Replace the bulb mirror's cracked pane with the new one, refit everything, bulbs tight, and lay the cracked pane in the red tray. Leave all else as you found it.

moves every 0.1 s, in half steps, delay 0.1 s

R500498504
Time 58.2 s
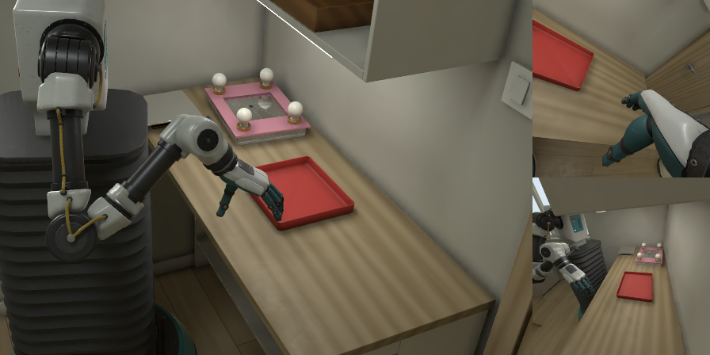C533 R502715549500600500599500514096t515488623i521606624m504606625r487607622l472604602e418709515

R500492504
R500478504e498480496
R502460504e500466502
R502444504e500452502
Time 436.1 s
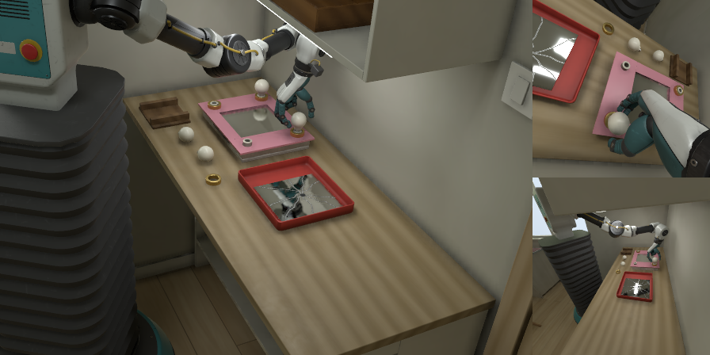C533 R536732687536593511411537475046t515516624i524577626m506577625r490540566l479539559e483666638

Rt500501500i500499500m500499500
R498494496500508500500t500506499i499498499m500499499r500501499l500500499
R498494498500546500500t501516496i499493498m500494497r500500497l500500497
R498496502500590498500t502523494i499488497m500489496
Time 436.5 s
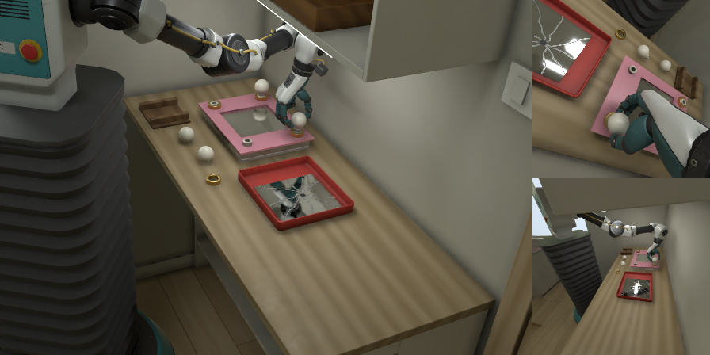C533 R536732686536593508409537480037t515522624i524574625m506574625r490540565l479539558e483665638

R498496504500618498500r500500497
R498494504500624500500t503523494i498486497m500486496r500500497l501501498
R500494502502622500500l501501498
R500494502502620500500r500500497l501501498
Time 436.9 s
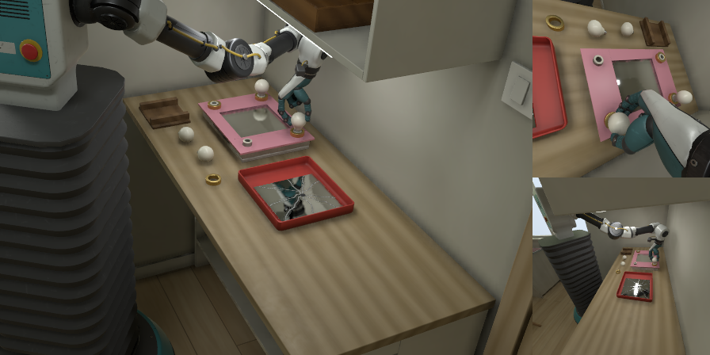C533 R536732686531593479423538551035t515522624i524573625m507573625r490540561l479540555e486668632

R502494502500616500500r500501497l500500498
R502494500500618500500
R502496500500620500500m499487496r500501497l500500498
R502494498502620498500
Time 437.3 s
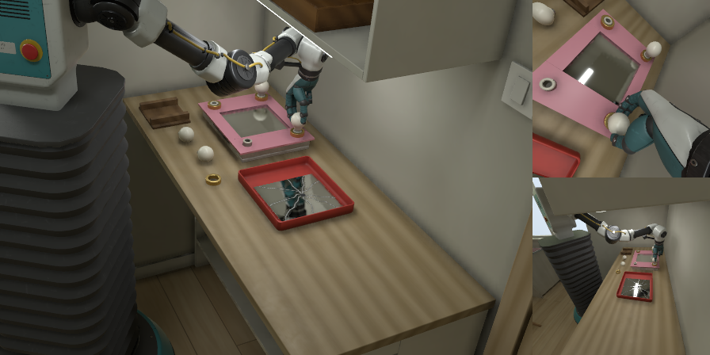C533 R536732686508593463480538590035t514522624i524572625m506573625r490541558l479540553e487672623

R502494498502618498500
R502496496500618498500r500501499l500501499
R502496496500618500500
R500496496500620500500
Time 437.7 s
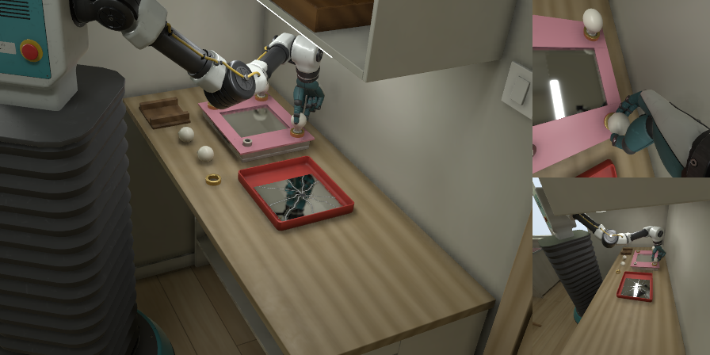C533 R536732686480593468550538578035t514522624i524573625m506573625r490542557l478541552e486676618

R501494494500622500500t504523493r500501499l500501499
R499494494500624500500
R499496494500630498500
R497494494500630498500
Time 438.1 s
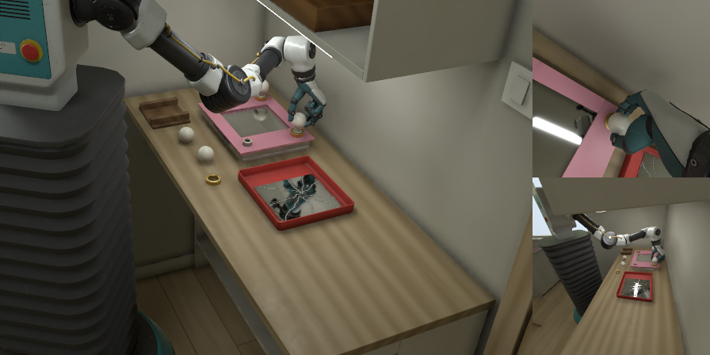C533 R536732686463593493591538516035t515522624i524573625m506573625r490542556l478542551e483678619

R497494494500624498500t503519495i499489498m500490497
R496494496500584500500t501507499i500496499m500496499
Rt500499500i500501500m500501500
Rt500497500i500503500m500503500
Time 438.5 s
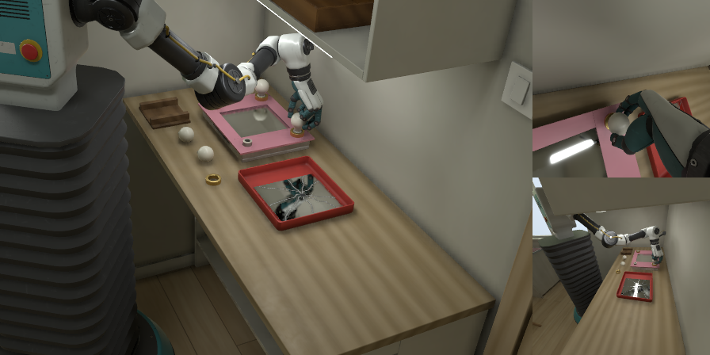C533 R536732686466593516585538462037t514521624i524574625m506574625r490542556l478542551e481678623

Rt500495500i499505500m500504500
Rt501490500i500508500m500508500r500498503l500499501
Rt500492501i500506500r500498506l501497503
Rt500495500i500503500m500503500r500498506l501498506
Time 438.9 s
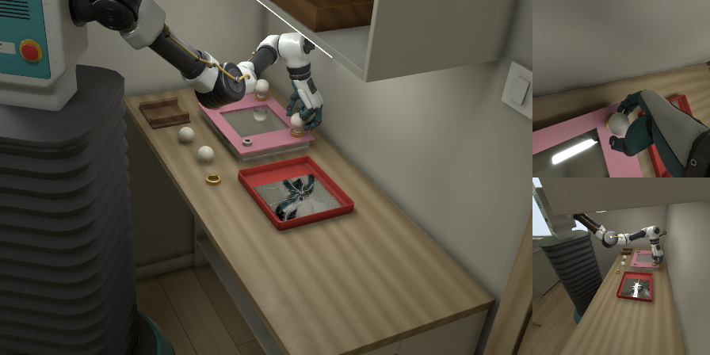C533 R536732686466593515585538462053t515513624i524581625m506582625r490541559l478541552e481678623

Rt500499500r500500503l500499504
R498498498500494500500r500500502l500500502
R498498500500456500500r500500502l500500502
R498496502500412500500m501500500
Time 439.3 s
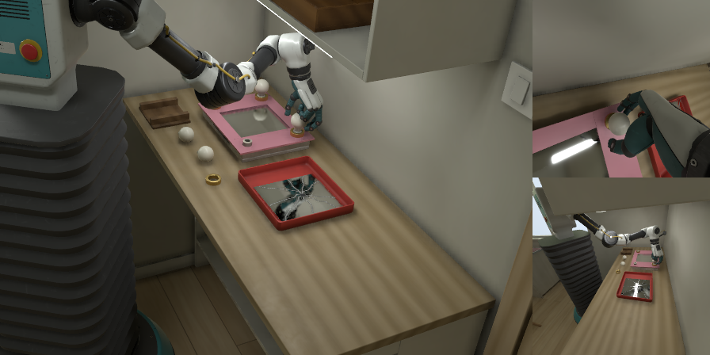C533 R536732686464593512588538470054t515512624i524582625m506582625r490540563l478540556e481678622

R498496504500380500500r500500502
R498494504500372500500r500500502l500500502
R496496504500374500500
R496494504502378500500r500500502
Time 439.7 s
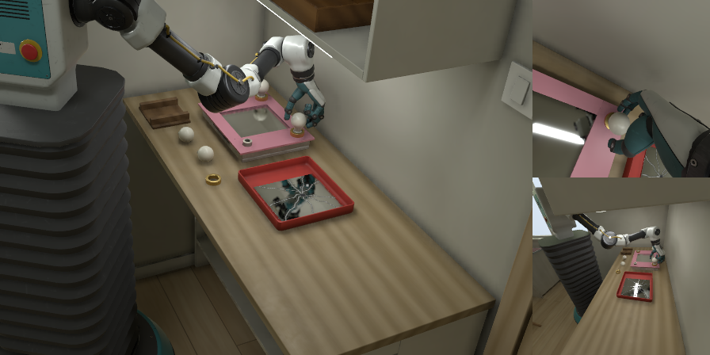C533 R536732686466592482582538543054t515512624i524582625m507582625r490540565l478540559e484677618

R494496503502382500500l501499501
R492496501502382500500
R492496501500384500500
R492496499500382500500
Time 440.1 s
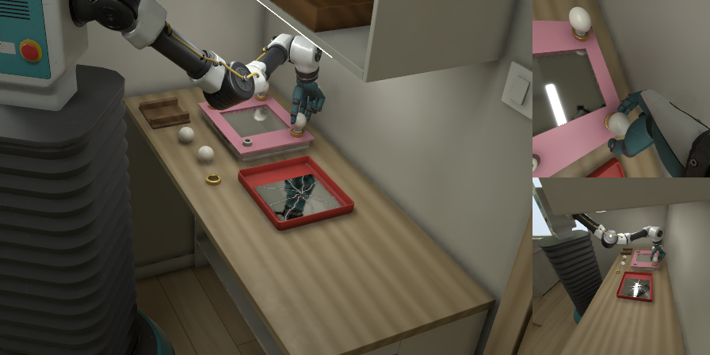C533 R536732686489593464527538588054t515512624i524582625m507582625r490540566l479539560e487674619

R492496499500382500500
R492496497502382500500
R492496497502382500500
R492496495500382500500
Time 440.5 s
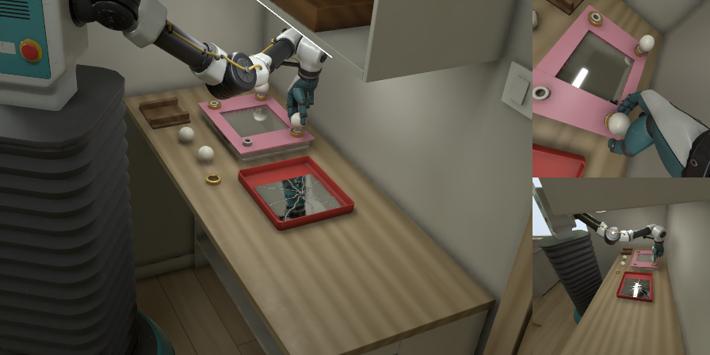C533 R536732686517593467457537582054t515512624i524582625m507582625r490540566l479539560e487671625

R492494495500380500500
R495494493500380500500
R495496491500378500500
R495496491500374500500
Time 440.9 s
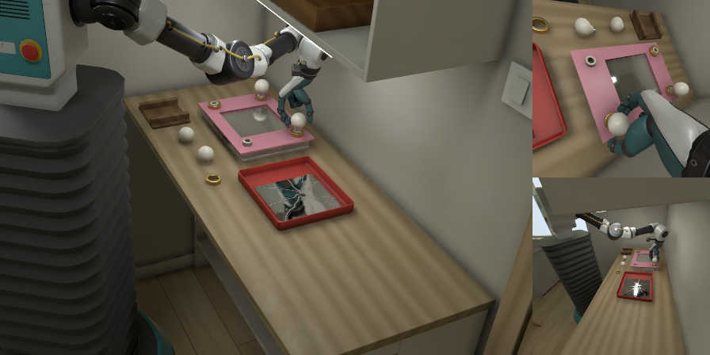C533 R536732686536593489411538526054t515512624i524582625m507582625r490540566l479539560e485667635

R495496491500378500500t500504500i500496500m500496500
R497494492500412500500t500512500i500488500m500488500
R499494494500458500500t500512500i500488500m500488500
Rt500503500i500496500m500496500
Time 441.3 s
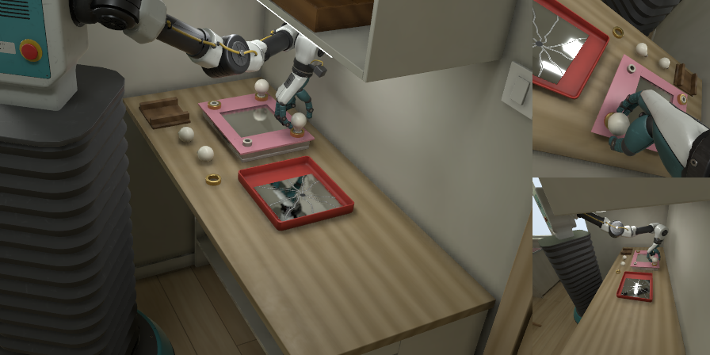C533 R536732686535593512412537472038t515520624i524574626m507573626r490540566l479539560e483666638

R498496498500504500500t501505499i500498499m499498498r500500499l500500499
R498496500500542498500t501515497i499493498m499494497r500500497l500500497
R498496502500586498500t502523494i499488497m499489496l501500497
R498496504500618500500r500500497
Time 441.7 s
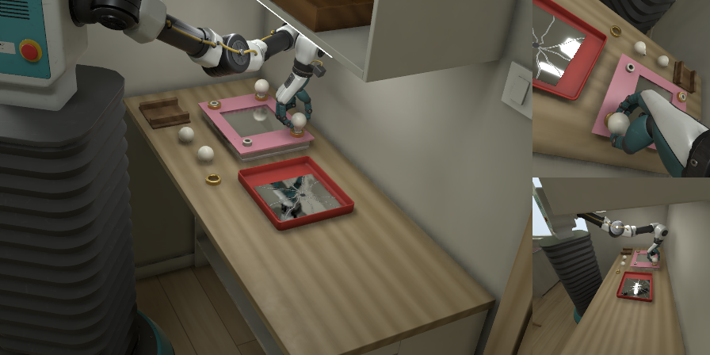C533 R536733686538593502408538495036t514522624i524573625m506573625r491540564l479539557e484666637

R498496502500622500500t503523493i498486497m500487496r500500497l501501497
R500494502500622500500t503523494
R500496502502620498500r500500497
R500494502502620498500m500487497r499500497l500500498
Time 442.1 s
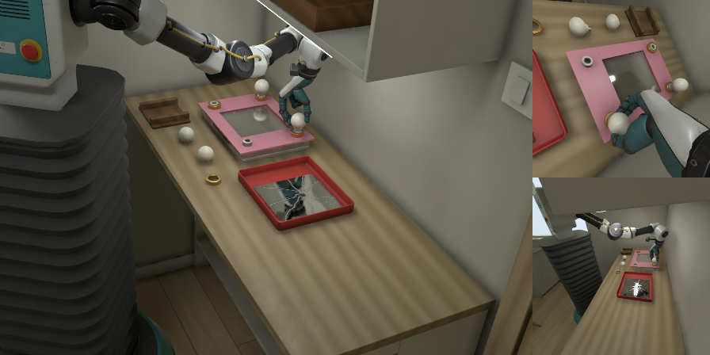C533 R536733686527593474433538564035t514522624i524573625m506572625r491540561l480540555e486669630

R502494500502616500500
R502496500502620500500r500501497l500500498
R502496498500620500500
R502496496500618498500
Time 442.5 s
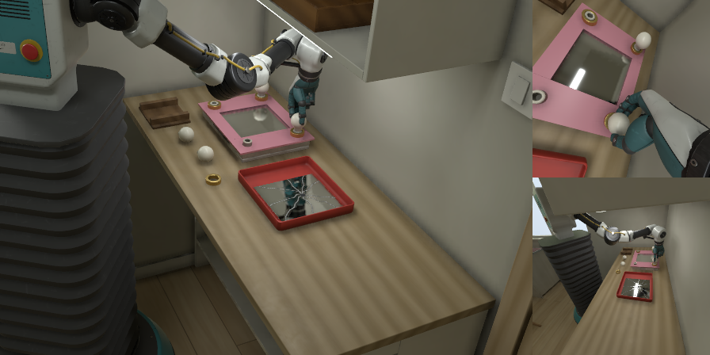C533 R536733686501593462497538593035t514522624i523573625m506572625r491541558l479540552e487673621

R502496496500618500500r499501499l500501499
R501496494500618500500
R501496494500622500500
R501496494500622498500r500501499l500501499
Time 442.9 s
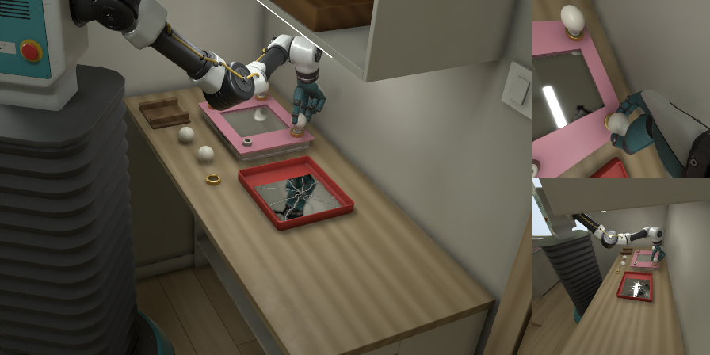C533 R536733686474593473563538568035t514522624i523573625m506572625r490541557l479541552e486676617

R499496494500624498500
R497496492500628500500
R497496494500630500500
R497496494500626500500t503520495i499488498m500489497r500501500
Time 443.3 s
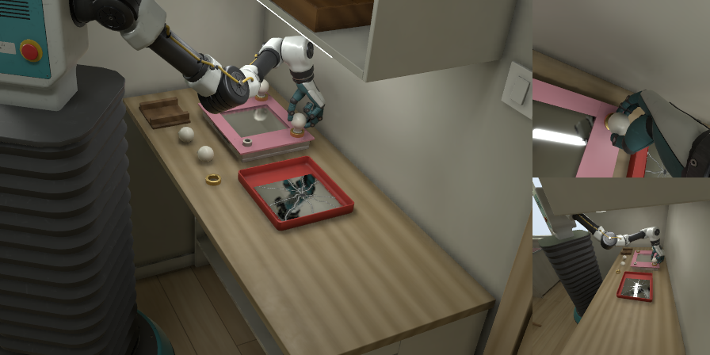C533 R536733686462593501593538498035t514522624i523573625m506572625r490542556l478542551e483678619

R494496495500590500500t501509499i500495500m500496499
Rt500499500i500501500m500501500r500499500
Rt500497500i500503500m500503500r500499500
R496496500498500500500t500495500i499505500m500504500
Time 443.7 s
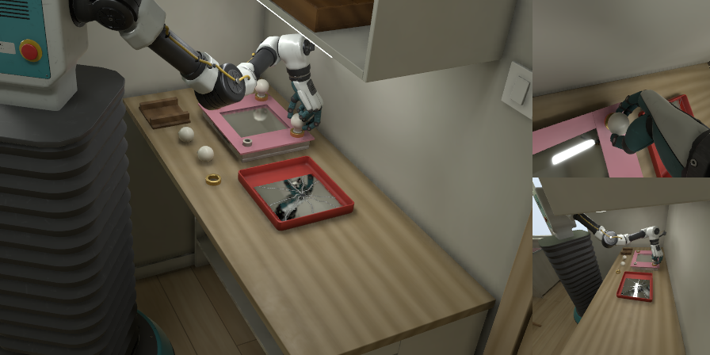C533 R536733686466593516585538463039t514521624i524575626m506575626r490542556l478542551e481678622

Rt501490500i499509500m500508500r500500503l500499503
Rt501492500i500507500r500499504
R498496498t501495500i500502500m500504500l501498506
Rr500499506l500499504
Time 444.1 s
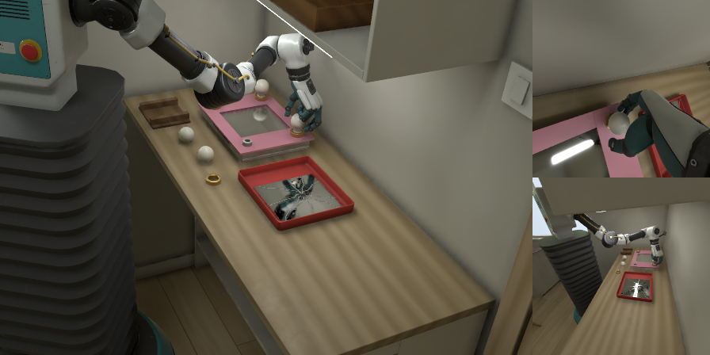C533 R536733686466593515585537462055t515512624i523583626m506582626r490541560l478540554e481678623

Rl500500503
Rr500500504l500500502
R500496496r500500502
Rr500500502l500500502
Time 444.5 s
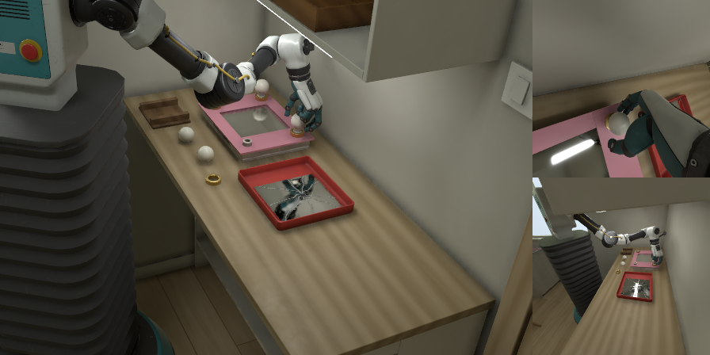C533 R536733686466593515585537462055t515512624i523581626m506582626r490540565l478540558e481678623

R498496498
Rl501500501
hold
R498496500500482500500
R498496502500438500500
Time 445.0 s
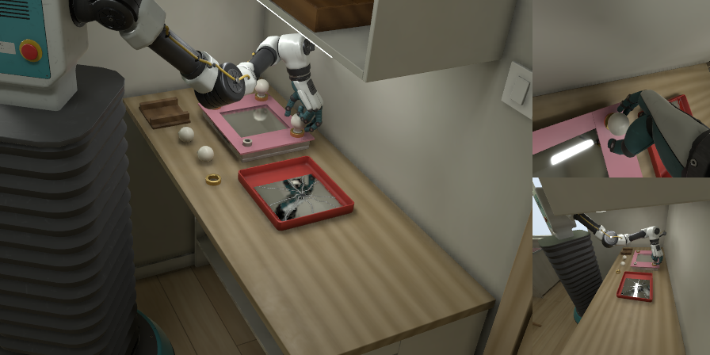C533 R536733686466593515585537463055t515512624i523581626m506582626r490540566l479540559e481678623

R498496504500396500500
R497494506500376500500
R498494504502374500500
R496496504502378500500
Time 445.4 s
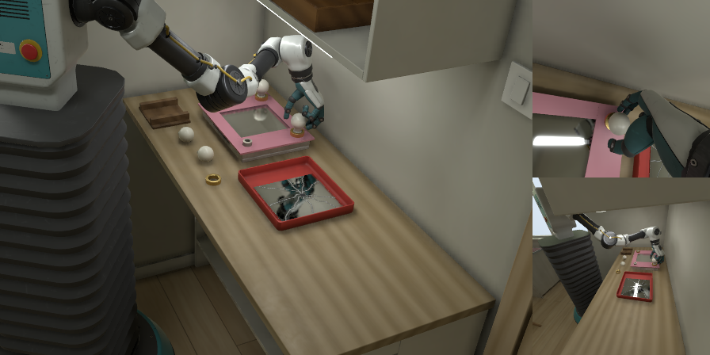C533 R536733686464593490590538523055t515512624i523581626m506582626r490540566l479540559e484678618

R494496503500380500500
R492496503500382500500
R494494501500382500500
R494496499500384500500
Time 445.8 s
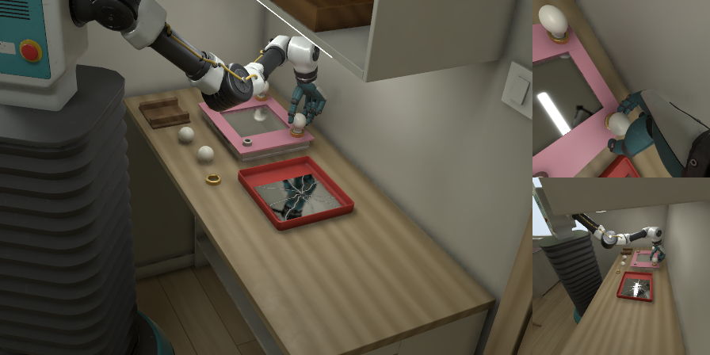C533 R536733686481593467545538581055t515512624i523581626m506582626r490540566l479540559e486675618

R492496499502382500500
R490496499502382500500
R492496497500382500500
R492496495500384500500
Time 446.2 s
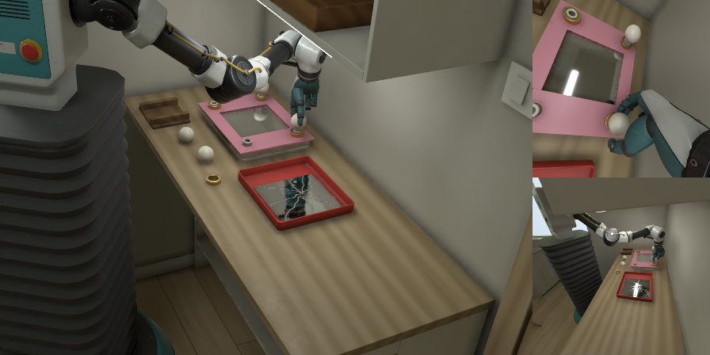C533 R536733686510593464475537589055t515512624i523581626m506582626r490540566l479540559e487671625

R492496495500382500500
R495496493500380500500
R493496493500378500500
R495494491500378500500
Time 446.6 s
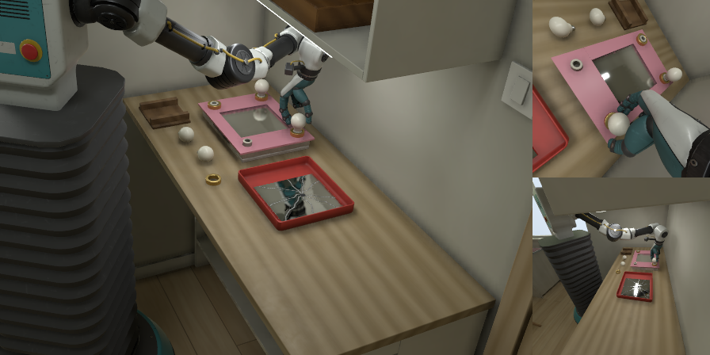C533 R536733686533593482419538545055t515512624i523581626m506582626r490540566l479540559e485667634

R497494492500376500500
R497494492500386500500t500509501i500492500m500491500
R497496494500430500500t500512501i500488500m500488500
Rt500512500i500488500m500488500
